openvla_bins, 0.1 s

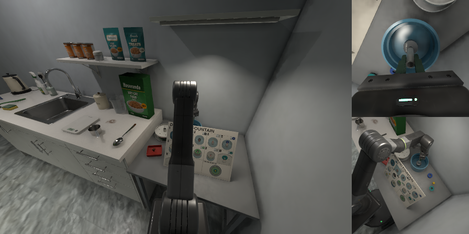R 128 34 976, 0 83 56, -52 -48 71, 20. Base. Camera 720, 0 -82 -57

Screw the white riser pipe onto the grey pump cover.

128 128 128 129 128 128 1 128 128 128
